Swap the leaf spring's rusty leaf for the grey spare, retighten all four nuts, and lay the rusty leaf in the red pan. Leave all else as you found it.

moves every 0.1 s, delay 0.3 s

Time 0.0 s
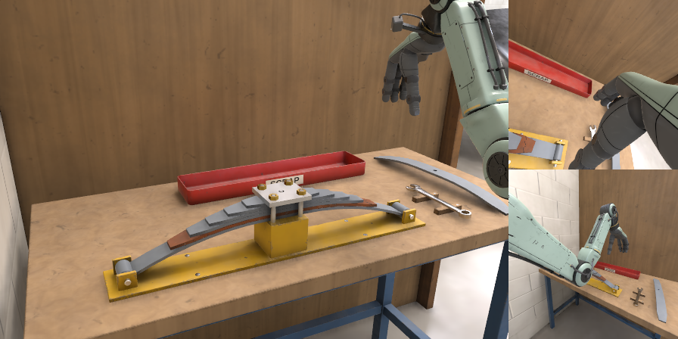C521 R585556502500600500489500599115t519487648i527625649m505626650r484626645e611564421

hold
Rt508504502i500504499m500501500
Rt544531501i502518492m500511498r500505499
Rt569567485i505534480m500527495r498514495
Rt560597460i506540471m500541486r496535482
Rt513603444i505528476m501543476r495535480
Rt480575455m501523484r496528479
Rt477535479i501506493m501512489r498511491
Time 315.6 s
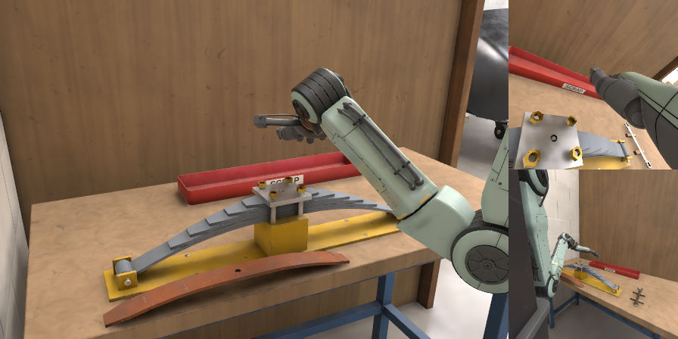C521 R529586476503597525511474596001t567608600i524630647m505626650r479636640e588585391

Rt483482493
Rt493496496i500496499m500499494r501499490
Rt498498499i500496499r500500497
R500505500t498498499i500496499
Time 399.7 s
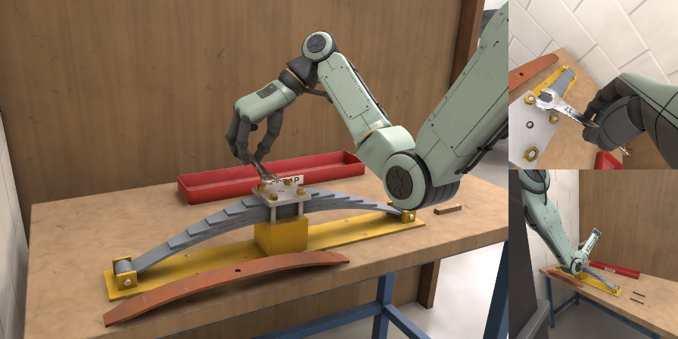C521 R498581482479597513413488453012t519540648i531571650m507571650r486552568e571571430

R499514500
R501509500
hold
hold
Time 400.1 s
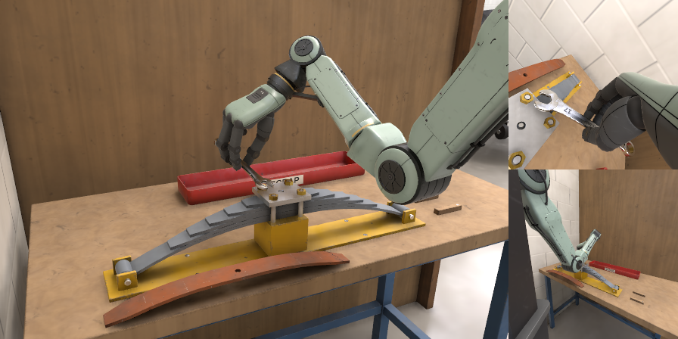C521 R495585482477597511417487446012t519539649i531569650m508570650r486552568e570571430

hold
R500500499500500499500
R499500499500501497500
R498499498500501496500
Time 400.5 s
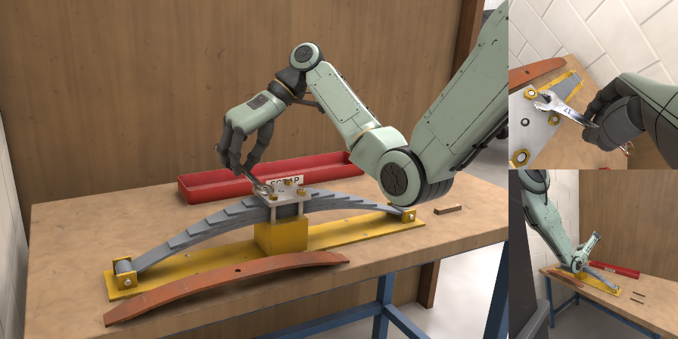C521 R495586482477597511417487446012t519539649i531569650m508570650r486552568e570571430

R499499498500501497500
R501500498
R502500498
R503500498t504526491m499489495
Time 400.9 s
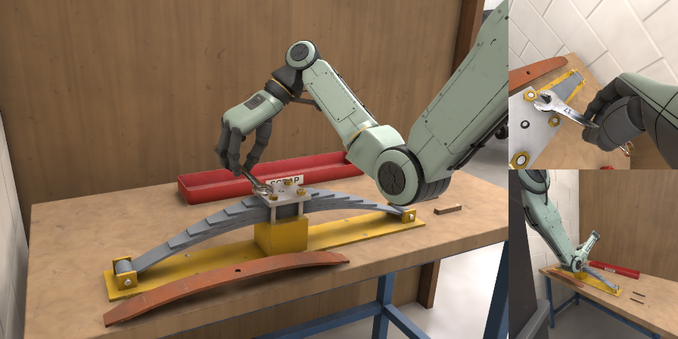C521 R495586481482598511416490447012t519539649i531569650m508570650r486552568e569571430

R503500497
R503501497
R503501497
R503501496
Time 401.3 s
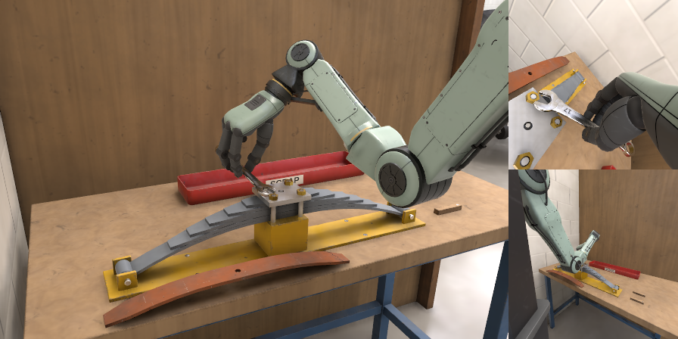C521 R496587480482598512416490447012t519539649i531569650m508570650r486552568e570571429

R504500496
R504500497
R505500498500502500500
R505500500500505500500
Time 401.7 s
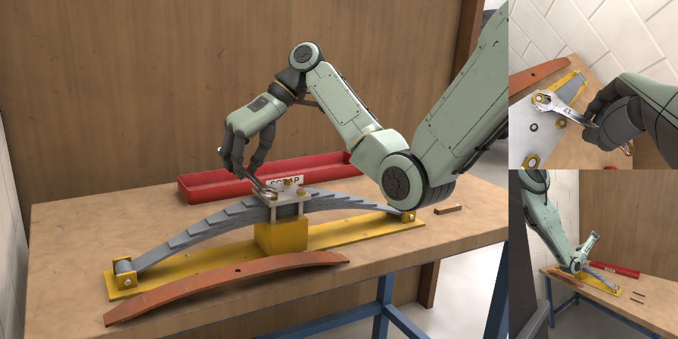C521 R498587479482598512416491447012t519539649i531569650m508570650r486552568e571572427

R505500502500506500500
R505500502500506500500
R505500502500506500500
R505500502500507500500
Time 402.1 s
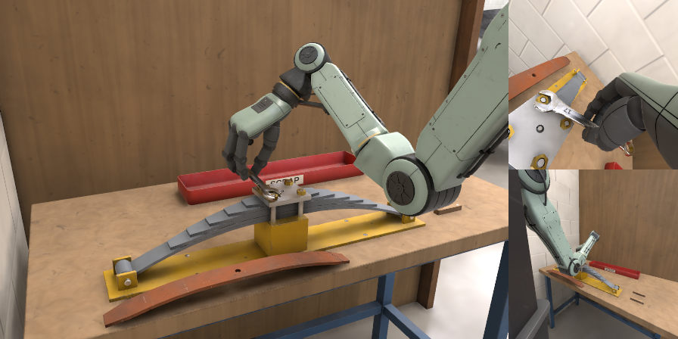C521 R500587479482598513413490452012t519539649i531569650m508570650r486552568e573574425

R505500502500507500500
R506499502500507500500
R506499502500507499500
R505500501500507499500
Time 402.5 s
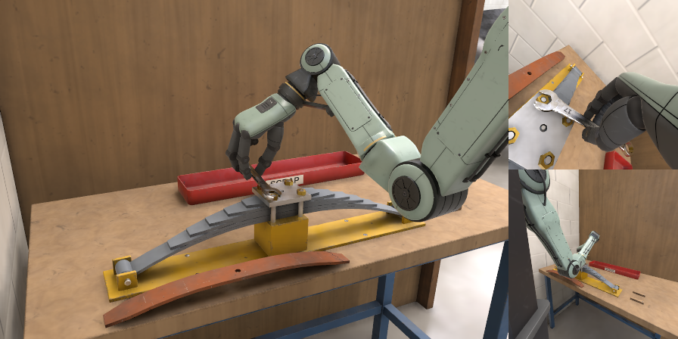C521 R502588480483598514408490461012t519539649i531569650m508570650r486552568e575575423

R505500501500507500500
R505499501500507500500
R505499501501507500500
R506500501501507500500
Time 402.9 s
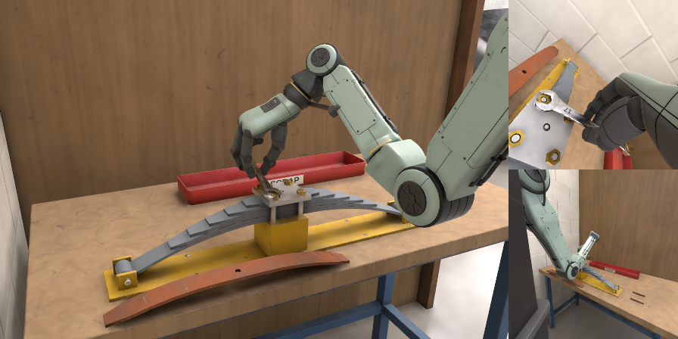C521 R504588481486598516405491471012t519539649i531570650m508570650r486552568e577577421

R506500501500507500500
R505499501500507500500
R506499500500507500500
R506499500500507500500
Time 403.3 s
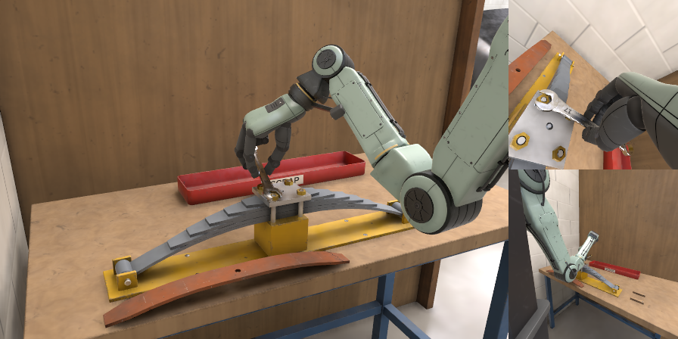C521 R507588482487598518402491482012t519539649i531570650m508570650r486552568e578578418

R506500500500507500500
R505500500500507500500
R505500500500507500500
R506499500500507499500
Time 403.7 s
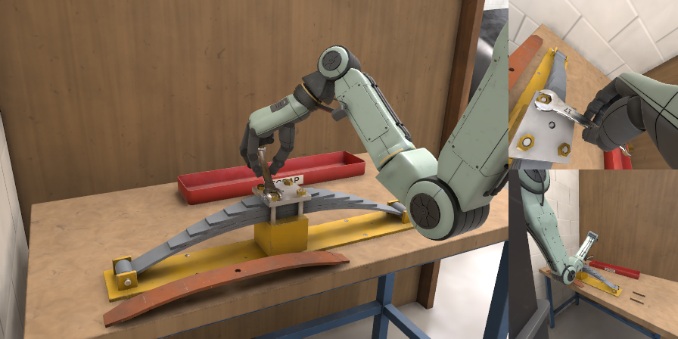C521 R509588482489598519401490493012t519539649i531570650m508570650r486552568e580579415

R506499500500507499500
R506500499500507500500
R506499499500507500500
R506499499500507500500
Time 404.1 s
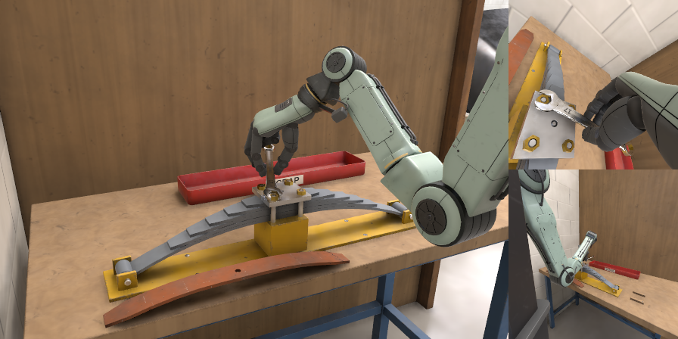C521 R512588482492598520400491503012t519539649i531570650m508570650r486552568e582580412

R505500499501507500500
R505500499501507500500
R506499499500507500500
R506499499500507500500
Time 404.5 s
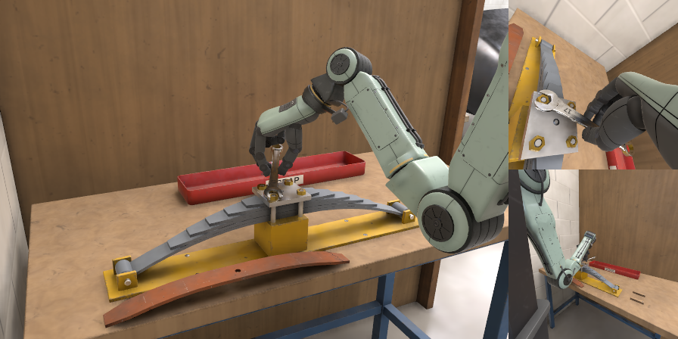C521 R514588482494598521401491514012t519539649i531570650m508570650r486552568e583582409

R506500499500508500500
R505500498500508500500
R505499498500507499500
R505499498500507499500
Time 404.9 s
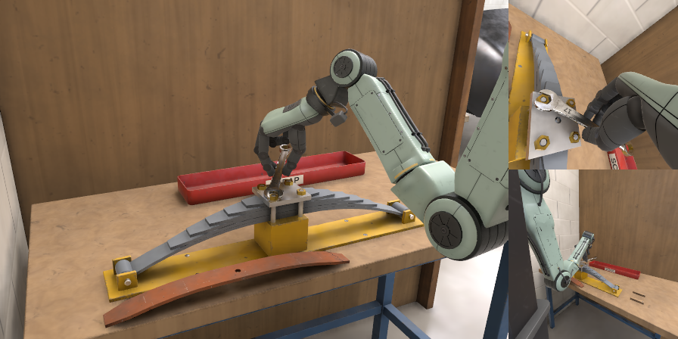C521 R517588482496598521404490525012t519539649i531570650m508570650r486552568e585582406

R506499498500507500500
R506500498500507500500
R506500498500507500500
R505499497500507500500
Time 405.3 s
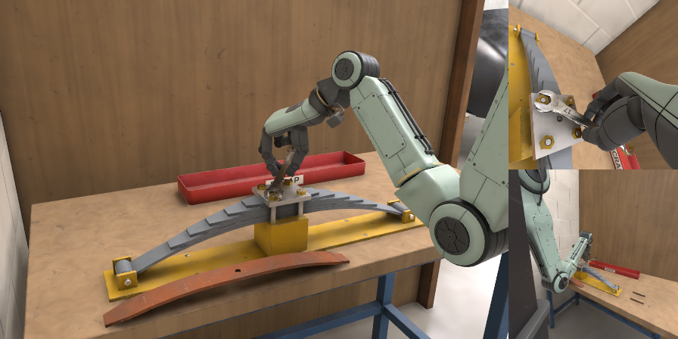C521 R519587481499598522407491536012t519539649i531570650m508571650r486552568e586583403

R505499497500507500500
R505500497500507500500
R505500497500507500500
R505499497500507499500
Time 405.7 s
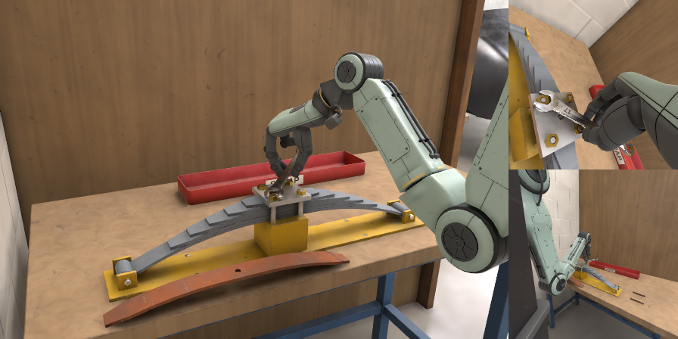C521 R521588480501598522412491546012t519539649i531570650m508571650r486552568e587584400

R505499496500507499500
R505500496500507500500
R506500496500507500500
R505499496500507500500
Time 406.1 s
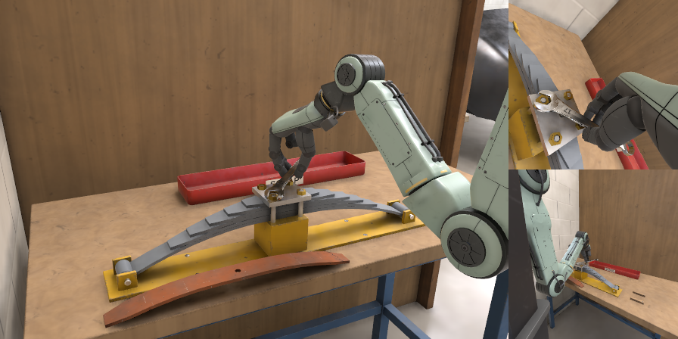C521 R523587479503598521417491555012t519539649i531570650m508571650r486552568e588584397

R505499496500508500500
R505500496500508500500
R505500496500507499500
R505499496500507499500
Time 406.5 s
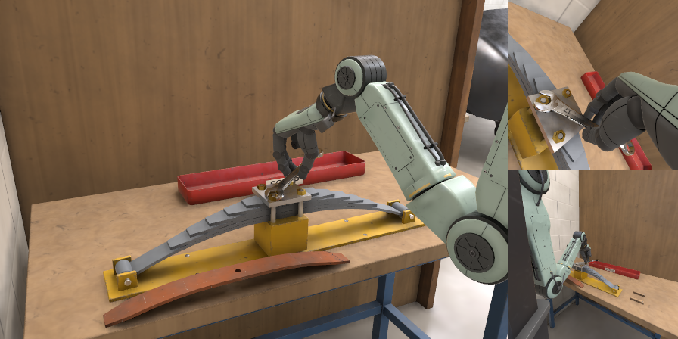C521 R525587478505598521424490564012t519539649i531570650m508571650r486552568e589585395

R505499495500507500500
R505500495500507500500
R504500495500507500500t505525491i497485494m499487494
R504499495500507500500
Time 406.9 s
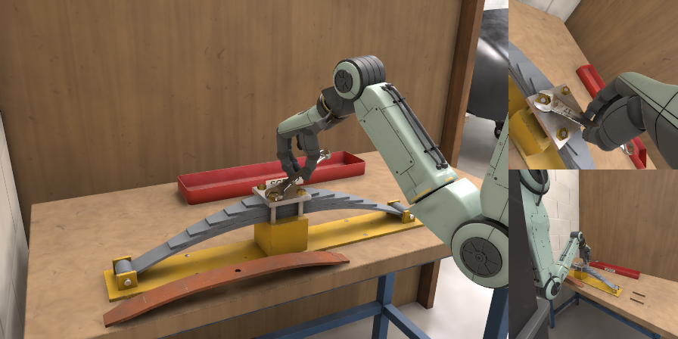C521 R527587477508598521431490572012t519539649i531570650m508571650r486552568e590585393

R504499495500507499500
R504500495500507499500
R504500495499508500500
R504499494499508500500
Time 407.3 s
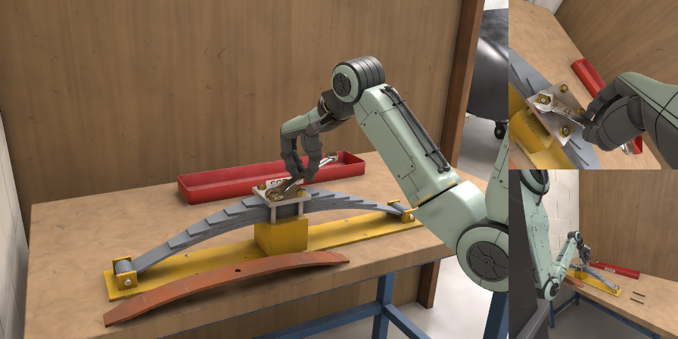C521 R529587475510597520439490579012t519539649i530570650m508571650r486552568e591585391

R504499494500507500500
R504500494500507500500
R504500494500507499500
R504500494500507499500
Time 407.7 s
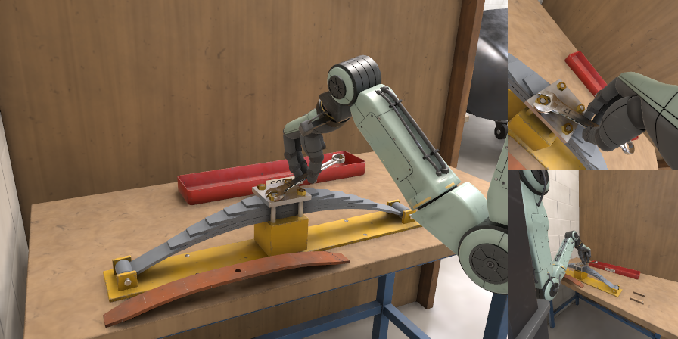C521 R531587473512598518449490585012t519539649i530570650m508571650r486552568e592585390

R503500493499507500500
R503499493499508500500
R503499493500508500500
R503500493500507500500
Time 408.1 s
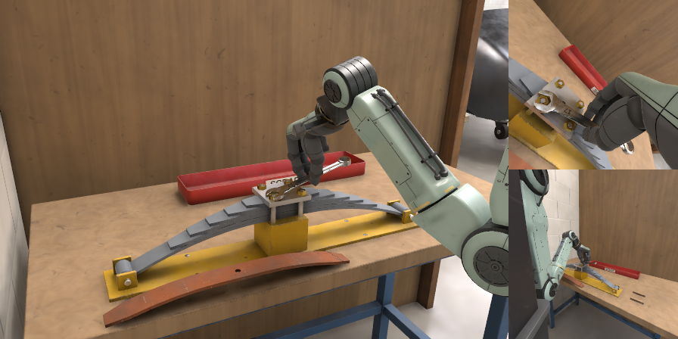C521 R532588471514598517458490590012t519540649i530570650m508571650r486552568e592585389

R500499500500497500500
R498499503
hold
hold
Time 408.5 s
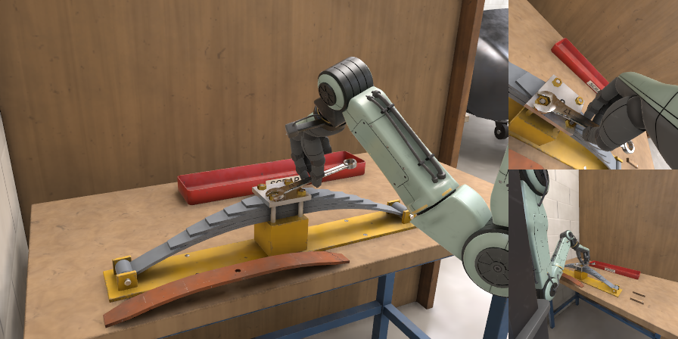C521 R532587470515597517462490592012t519539649i530570650m508571650r486552568e592585389

hold
R500499500
R500499500499499500500
R499500502499496500500
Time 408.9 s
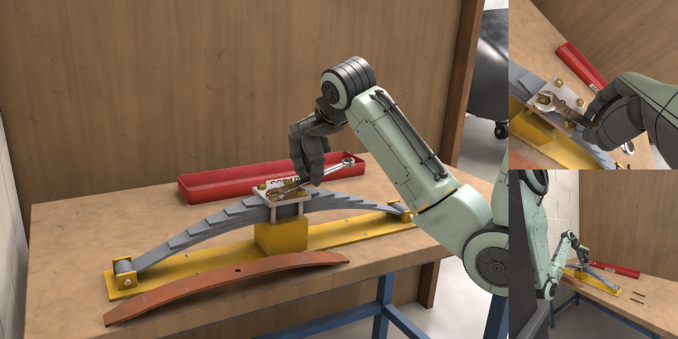C521 R532587470514598517461490591012t519539649i530569650m508571650r486552568e592585389

R499501503500496500500
R501500502
R503499502
R504498503
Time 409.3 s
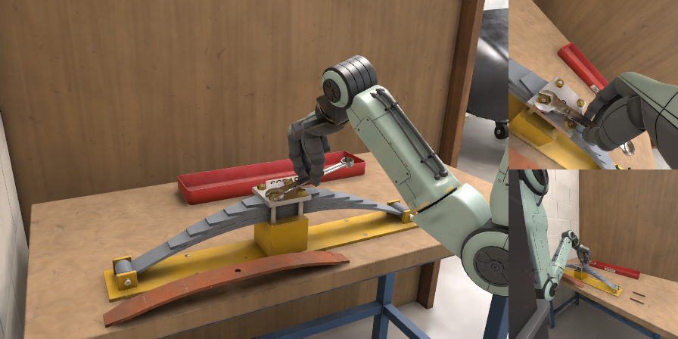C521 R532588471514598517457491590012t519539649i530569650m508571650r486552568e592585389

R505498505
R506498506
R505496506500499500500
R504493507500498500500
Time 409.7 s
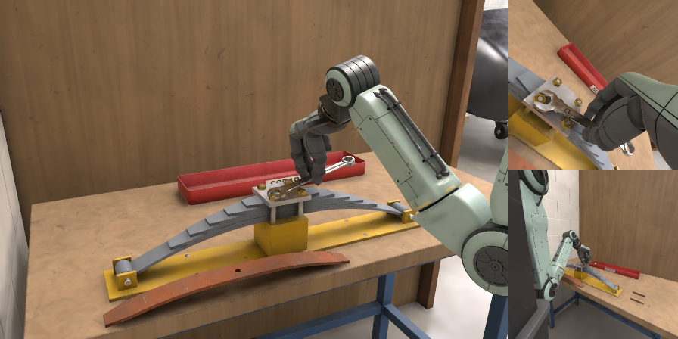C521 R534587472514598517457491590012t520539649i530569650m508570650r486552568e592585390

R500493510500494500500
R494496514500489500500
R487499520500482500500
R480499525500476500500
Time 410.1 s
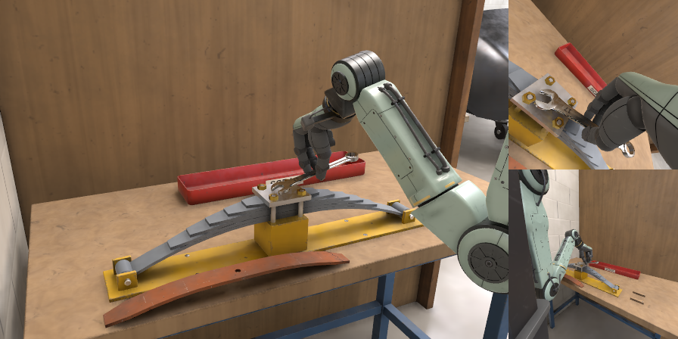C521 R535585476513598518452491587012t520539649i530570650m508570650r486552568e590585392

R476500527500473501500
R474500527500471501500
R472499524500470501500
R470499521500471501500
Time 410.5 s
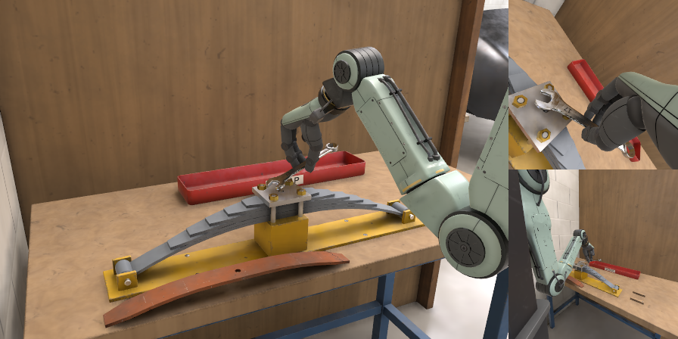C521 R526585486507598520426491567012t520539649i530570650m508570650r486552568e586583401

R469499518500471501500
R469499515500470501500
R471499512500473501500
R475500508500477501500
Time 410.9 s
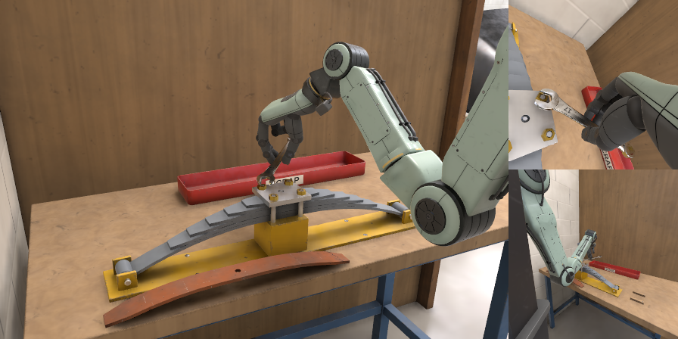C521 R513585496497598521404491528012t520539649i530570650m508570650r486552568e579578417

R482501504500483501500
R489504501500490501500
R495504500500495500500
R498502500
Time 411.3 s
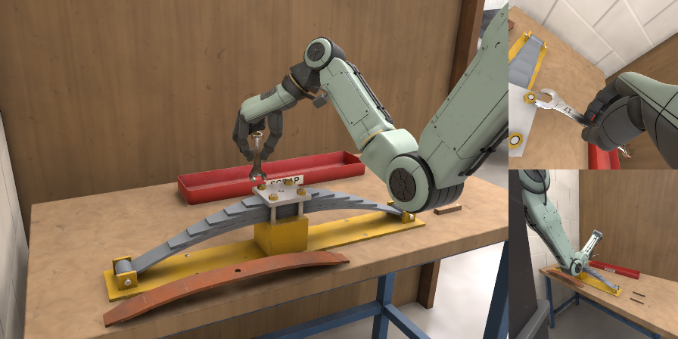C521 R502585500489598519401491493012t520539649i530570650m508570650r486552568e573572429

hold
hold
Rt503525491i498486494m499489494
R500499499500499500500
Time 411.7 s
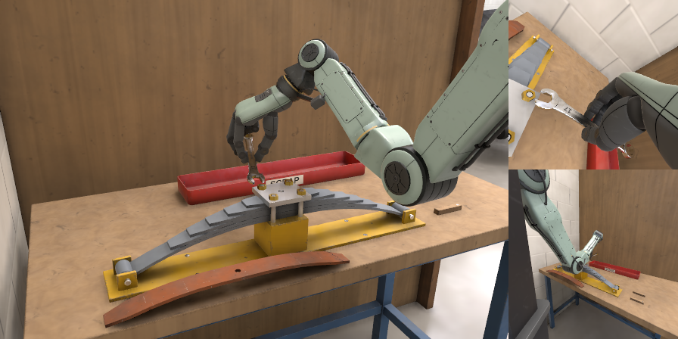C521 R500586500489598518401491489012t520539649i530570650m508570650r486552568e573571430

R500500498500497498500
R500500497500497498500
R500500497
R500500498
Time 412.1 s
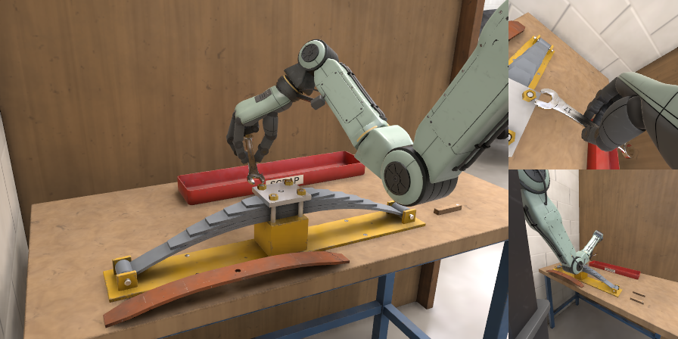C521 R501586500489598518401492487012t520539649i531570650m508570649r486552568e572571431

R501500497
R502500497
R502501497
R501501496
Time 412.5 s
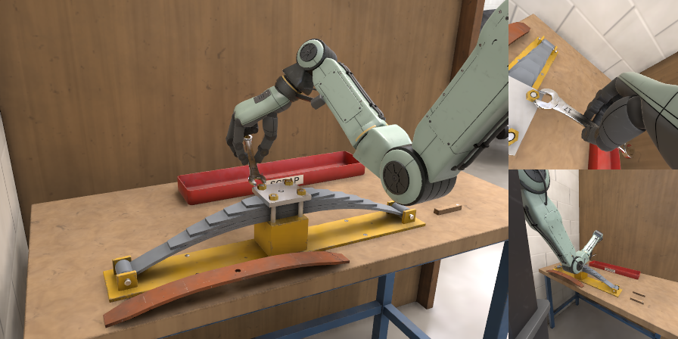C521 R501587499490598518401492486012t520539649i531570650m508570649r486552568e572571430

R501500495
R502500495
R502500495
R503501496500501499500t502525491
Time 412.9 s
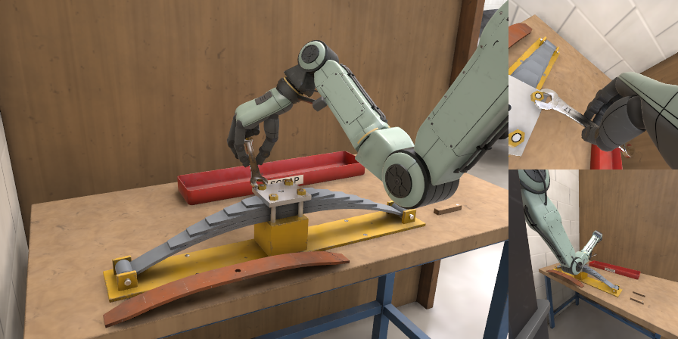C521 R501587497490598518401492486012t520539649i531570650m508570649r486552568e573572429

R504500497500503499500
R505500498500506500500
R506500499500507500500
R506499500500506500500
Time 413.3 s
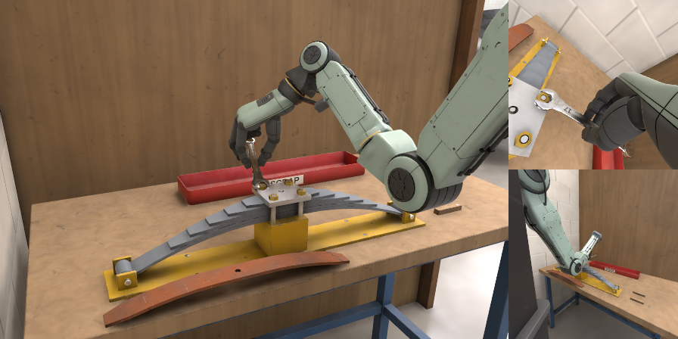C521 R503588495491598519401493488012t520539649i531570650m508570649r486552568e574573427

R505500500500506500500
R505500500500507500500
R506499500500507500500
R506499500500507500500
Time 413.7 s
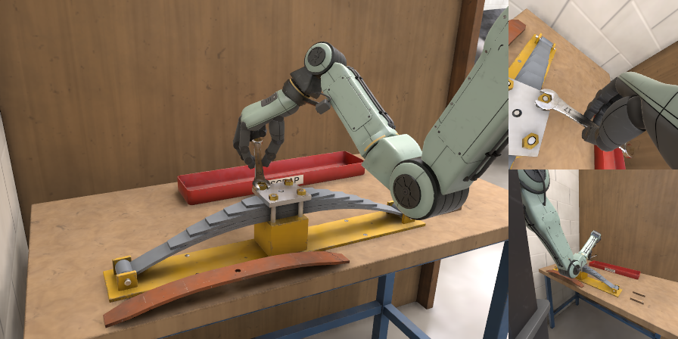C521 R505588495493598519400493498012t520539649i531570650m508570649r486552568e575575424

R506500500500507500500
R505500499500507500500
R505499499500507500500
R506499499500507500500
